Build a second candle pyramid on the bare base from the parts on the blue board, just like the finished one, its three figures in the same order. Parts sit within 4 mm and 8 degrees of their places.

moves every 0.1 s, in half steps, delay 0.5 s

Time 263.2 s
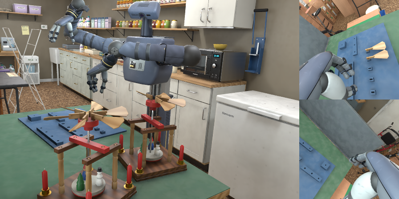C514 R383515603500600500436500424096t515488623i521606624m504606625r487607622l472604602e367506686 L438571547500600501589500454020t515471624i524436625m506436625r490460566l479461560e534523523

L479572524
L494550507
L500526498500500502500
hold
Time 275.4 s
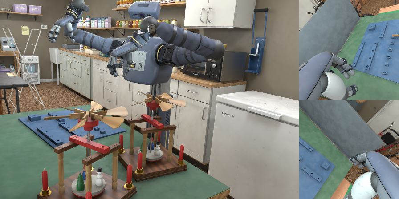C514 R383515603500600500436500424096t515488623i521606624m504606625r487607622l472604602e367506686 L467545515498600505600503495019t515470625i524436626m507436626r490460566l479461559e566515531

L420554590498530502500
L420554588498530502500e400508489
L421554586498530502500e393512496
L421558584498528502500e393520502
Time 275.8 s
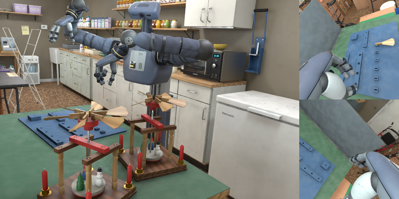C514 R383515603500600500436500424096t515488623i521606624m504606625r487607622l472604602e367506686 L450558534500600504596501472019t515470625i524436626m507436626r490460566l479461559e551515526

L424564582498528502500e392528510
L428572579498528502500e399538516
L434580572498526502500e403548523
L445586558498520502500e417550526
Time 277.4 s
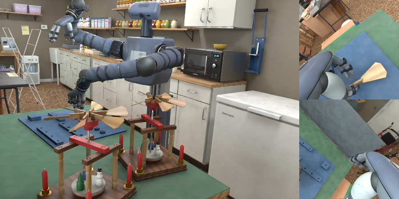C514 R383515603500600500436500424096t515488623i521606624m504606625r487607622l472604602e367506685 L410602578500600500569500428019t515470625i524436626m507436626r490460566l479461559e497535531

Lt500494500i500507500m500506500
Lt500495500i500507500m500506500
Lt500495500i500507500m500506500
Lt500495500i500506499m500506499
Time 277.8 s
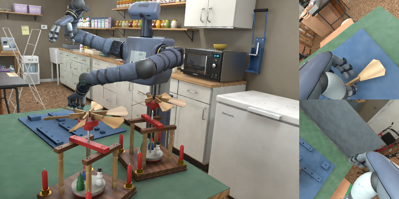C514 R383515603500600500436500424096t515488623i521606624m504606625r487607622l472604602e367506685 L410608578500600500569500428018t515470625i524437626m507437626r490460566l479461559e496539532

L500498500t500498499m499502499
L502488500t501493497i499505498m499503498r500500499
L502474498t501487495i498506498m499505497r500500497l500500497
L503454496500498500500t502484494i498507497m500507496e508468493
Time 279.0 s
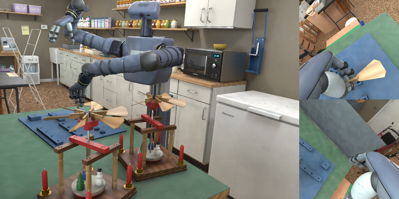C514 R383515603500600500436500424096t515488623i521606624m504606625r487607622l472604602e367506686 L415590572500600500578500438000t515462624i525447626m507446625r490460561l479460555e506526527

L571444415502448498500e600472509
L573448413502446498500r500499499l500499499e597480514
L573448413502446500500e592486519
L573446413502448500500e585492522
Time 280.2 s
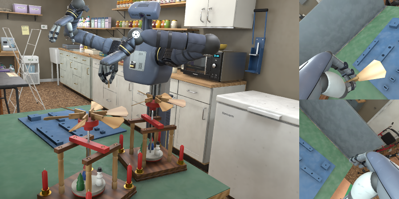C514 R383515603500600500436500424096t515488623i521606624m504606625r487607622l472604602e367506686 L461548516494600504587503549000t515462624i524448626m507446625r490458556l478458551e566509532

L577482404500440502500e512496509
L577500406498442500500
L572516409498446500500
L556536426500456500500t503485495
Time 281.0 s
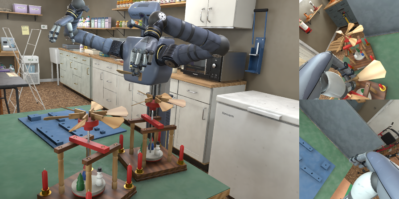C514 R383515603500600500436500424096t515488623i521606624m504606625r487607622l472604602e367506686 L494536476489599497520505598000t515462624i524448626m507446625r490458556l478458551e575510536

hold
hold
hold
hold
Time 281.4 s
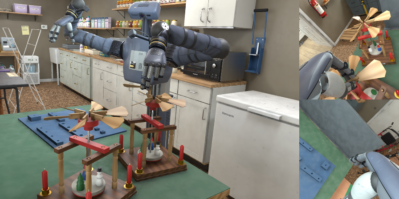C514 R383515603500600500436500424096t515488623i521606624m504606625r487607622l472604602e367506686 L500547469490599496505504600000t515462624i525447626m507446625r490458556l478458551e575513536

L500500500500496500500
L502500500498492502500
L502500500498490502500
L500502500500490502500
L498508500
L500512500
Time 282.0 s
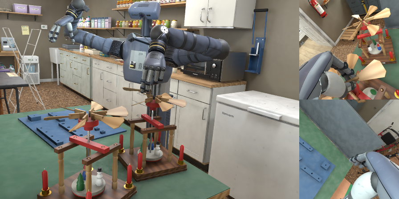C514 R383515603500600500436500424096t515488623i521606624m504606625r487607622l472604602e367506686 L500548469490599496504505600000t515462624i525447626m507446625r490458556l478458551e575514536

L500512500e504496503
L500508500
L500504500
L500506500
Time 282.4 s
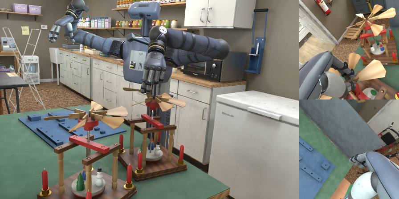C514 R383515603500600500436500424096t515488623i521606624m504606625r487607622l472604602e367506686 L500548469489599494497506600000t515462624i525447626m507446625r490458556l478458551e575514535

hold
hold
hold
L500502500
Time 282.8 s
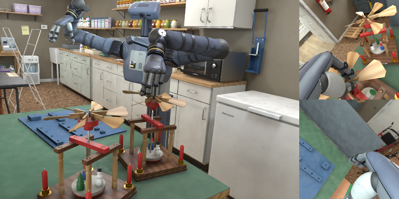C514 R383515603500600500436500424096t515488623i521606624m504606625r487607622l472604602e367506686 L500551468489599494497506600000t515462624i525447626m507446625r490458556l478458551e575513536

L500506500500498498500
L500508500
L498508500
L500506500
L500506500t503485495i497509497m499506498
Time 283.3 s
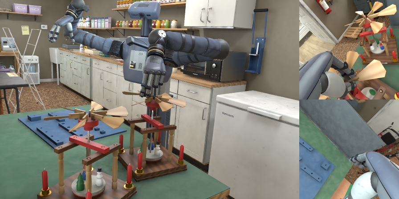C514 R383515603500600500436500424096t515488623i521606624m504606625r487607622l472604602e367506686 L500551468489599494497506600000t515462624i525447626m507446625r490458556l478458551e575514536

hold
L500502502
hold
L500500500
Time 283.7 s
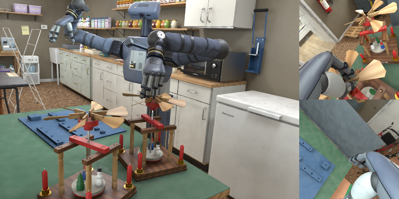C514 R383515603500600500436500424096t515488623i521606624m504606625r487607622l472604602e367506686 L499553468490599494497505600000t515462624i525447626m507446625r490458556l478458551e574514535

hold
L498500500498500498500
L496500499497500495500
L496500501497500495500
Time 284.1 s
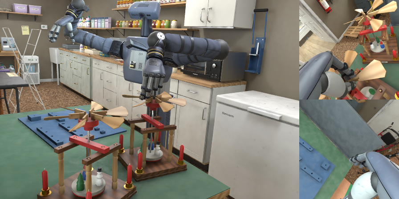C514 R383515603500600500436500424096t515488623i521606624m504606625r487607622l472604602e367506686 L499554468490599494497505600000t515462624i524447626m507446626r490458556l478458551e574514535

hold
hold
hold
Lt502492497i499505498m499503498
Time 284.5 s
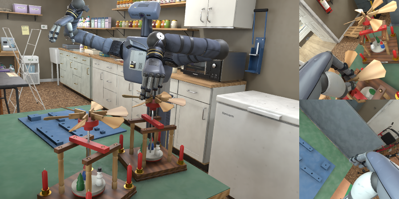C514 R383515603500600500436500424096t515488623i521606624m504606625r487607622l472604602e367506686 L499554468492599493497507600000t515462624i524447626m507446626r490458556l478458551e574514535

Lt500501500i500501500m500501500
Lt500502500i500498500m500498500
L500500500t500502500i500496500m500497500
Lt500503500i500494501m500496500
Lt500505500i500489500m500494500r500501502l500501501
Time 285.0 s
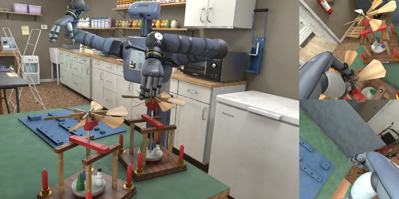C514 R383515603500600500436500424096t515488623i521606624m504606625r487607622l472604602e367506686 L499554468493599492497507600000t515462624i524447626m507446626r490458556l478458551e573513535

Li501488500m500494500r500503503l500500503
Lt500501500m500497500r500502506l500501504
Li500499499r500501504
Lt500498500i500503499m500501500r500500503l501502505
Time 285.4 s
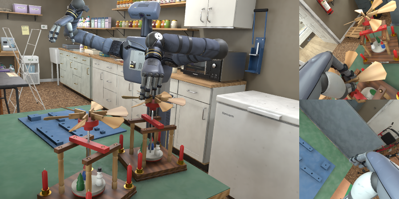C514 R383515603500600500436500424096t515488623i521606624m504606625r487607622l472604602e367506686 L499554468493599492497507600005t515465625i523447626m507443626r490458556l478458551e573513535

L500492500r500500502
L502476502r500500502
L505460507t500501500i500499500m500499500r500500502l500500502
L506446511500498500500r500500502
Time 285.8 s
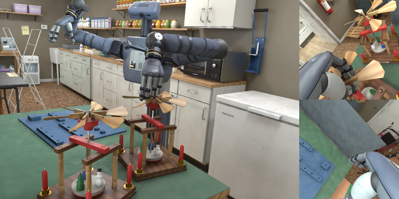C514 R383515603500600500436500424096t515488623i521606624m504606625r487607622l472604602e367506686 L499554468493599492497507600016t515468625i524436626m507438626r490460561l478459555e573513535

L515446524502494498500t500508500i500492500m500492500r500500502
L528452543505492497500t500508500
L537464557505490495500
L544474564505488495500t500511500i500489500m500489500r500500501e530500521
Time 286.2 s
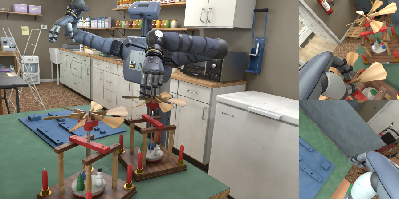C514 R383515603500600500436500424096t515488623i521606624m504606625r487607622l472604602e367506686 L499549469493599492497507600013t515467625i524439626m507439626r490460564l479461559e574513535

L545484567507486495500t500505500i500495500m500495500
L543492566508486493500t500512500i500488500m500488500
L537498557508488493500t500503500i500497500m500497500
L528500541507492497500t500510500i500490500m500490500
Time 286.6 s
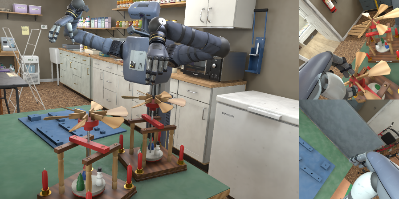C514 R383515603500600500436500424096t515488623i521606624m504606625r487607622l472604602e367506686 L505539477495600494491505599028t515475625i524432626m507432626r490460565l478461560e577512537

L515500524504496499500t500511500i500490500m500490500
L506500509502498498500
hold
hold
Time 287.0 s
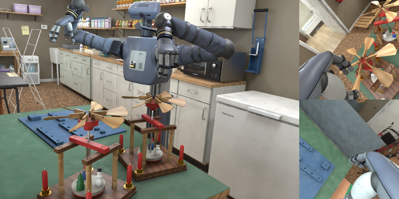C514 R383515603500600500436500424096t515488623i521606624m504606625r487607622l472604602e367506686 L515536491499600498481502598049t515485625i524421626m507421626r490460566l478461560e583514541

hold
hold
Lt501500500i500499500
Lt517492501i500490498m500496500r500500501
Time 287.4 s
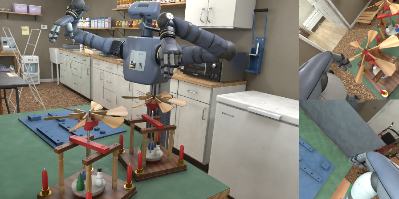C514 R383515603500600500436500424096t515488623i521606624m504606625r487607622l472604602e367506686 L517536495500600500479500598069t514495625i524411626m507411626r490460566l478461560e585515542

Lt545467494i501477494m499485500r500502514l501501506
L500500502t556442477i502459482m499459494r496476546l497492530
Lt538425459i502462480m498450485r493425548l486455544
Lt500429455i501470479m498459482r492395514l480426526
Lt485453468l481429499
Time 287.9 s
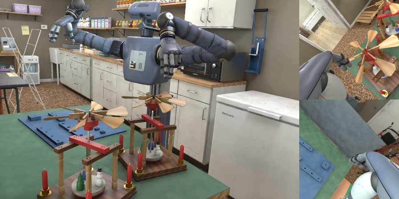C514 R383515603500600500436500424096t515488623i521606624m504606625r487607622l472604602e367506686 L517536494500600500479500598070t518495625i524409625m507410626r490460566l478461560e584515542

Lt484477483i500495495m499490491r500470486l492464488
Lt493496499i497510510m500502501r501497498l498491494
Lt496513510i491539526m499543518r501522514l500504502
Lt490529515i491572527m500590503r504571510l507534511
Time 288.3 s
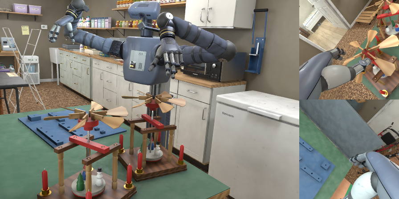C514 R383515603500600500436500424096t515488623i521606624m504606625r487607622l472604602e367506686 L517536495500600500479500598042t574420589i526364605m505360614r483394620l465423606e584515542

Lt478541509i495577515m502595466r506594476l516568494
Lt468544496i499556501m503560454r506573451l518566469
Lr503530453l507542459
Lt486518495i500505499m501503490l505511473
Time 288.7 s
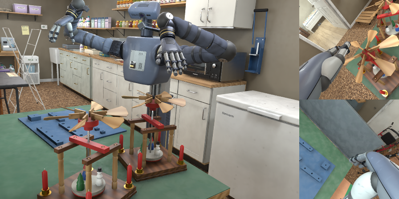C514 R383515603500600500436500424096t515488623i521606624m504606625r487607622l472604602e367506686 L517536495500600500479500598019t557400578i523370611m504362615r483365607l458387594e584515542

Lt493505497i500502500m500501494r500500493
L498500498t498502499m500500495l501500495
L495506485494502501500t498502499i500503499
L488512469485504501500
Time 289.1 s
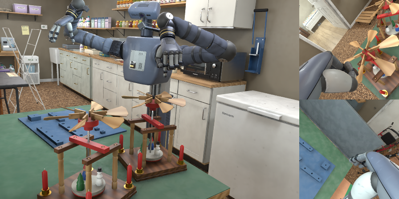C514 R383515603500600500436500424096t515488623i521606624m504606625r487607622l472604602e367506686 L517536495500600500479500598000t529448583i517449626m506456581r490460573l474461572e584515542

L482518451480506500500i500501500
L478520440475510501500
L477524436473510504500
L477524436473510504500
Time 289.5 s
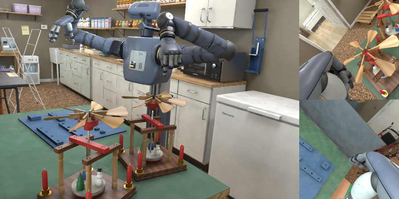C514 R383515603500600500436500424096t515488623i521606624m504606625r487607622l472604602e367506686 L516537493500600498480502598000t522454581i517451625m506457575r490460566l477462561e584515542

L479522443475510503500
L482520451479508504500
L490522469487506503500
L497528487
